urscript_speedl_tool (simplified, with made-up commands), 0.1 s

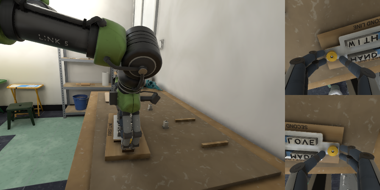R -29 220 342, 0 100 -1, 35 -1 -93, 34, tips 0 -26 145, 12 26 146, -12 23 146. L -71 222 565, 0 100 2, -18 2 -98, 32, tips 0 25 144, 12 -27 146, -12 -22 145. Base. Camera 1080, 2 27 96, 100 -7 0

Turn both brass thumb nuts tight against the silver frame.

right: speedl(in_tool([-0.028, 0.069, -0.114, 0.00, 0.00, 0.00]), a=5)
right: rq_move(168)
right: set_thumb([0.000, 0.000, 0.000])
right: set_index([0.000, 0.000, 0.000])
right: set_middle([0.000, 0.000, 0.000])
left: speedl(in_tool([-0.065, -0.060, -0.123, 0.00, 0.00, 0.00]), a=5)
left: rq_move(162)
left: set_thumb([0.000, -0.030, 0.005])
left: set_index([0.000, 0.037, 0.003])
left: set_middle([0.000, 0.015, 0.005])
set_base([0.000, 0.000, 0.00])
